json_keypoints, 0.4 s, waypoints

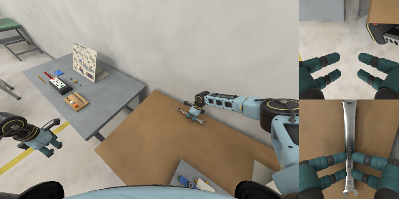R 517 -314 7, 0 0 -100, 81 -59 0, 7, tips 18 -11 108, 19 12 108, -19 12 108, -19 -12 108. L 273 450 162, 0 1 -100, -58 -82 -1, 29, tips 19 23 109, 19 -23 109, -19 -23 109, -19 23 109. Base. Head 0 50. Camera 131 0 669, 64 0 -76, 0 -100 0
{"right": {"points": [517.1, -314.8, 127.1, 506.2, -306.4, 7.2, 527.9, -322.3, 7.1], "thumb": [18.5, -11.1, 108.2], "index": [18.6, 12.0, 108.4], "middle": [-18.6, 12.0, 108.2], "ring": [-18.6, -11.9, 108.1]}, "left": {"points": [272.9, 448.9, 281.6, 259.1, 429.6, 161.4, 287.4, 469.7, 161.8], "thumb": [18.6, 22.7, 108.6], "index": [18.6, -22.6, 108.7], "middle": [-18.6, -22.9, 108.9], "ring": [-18.6, 23.5, 109.0]}, "base": [0.0, 0.0, 0.000], "head": [-0.001, 0.868]}

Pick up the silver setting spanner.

{"right": {"points": [516.8, -314.3, 214.3, 508.6, -308.1, 94.3, 524.6, -320.1, 94.3], "thumb": [18.5, -7.8, 105.9], "index": [18.6, 6.5, 104.7], "middle": [-18.6, 6.4, 104.8], "ring": [-18.6, -6.6, 104.6]}, "left": {"points": [272.8, 449.3, 281.7, 258.9, 429.7, 161.5, 287.4, 470.2, 161.8], "thumb": [18.6, 23.4, 108.5], "index": [18.6, -23.3, 108.7], "middle": [-18.6, -22.7, 109.0], "ring": [-18.6, 23.9, 108.5]}, "base": [-0.1, 0.0, 0.000], "head": [0.000, 0.868]}
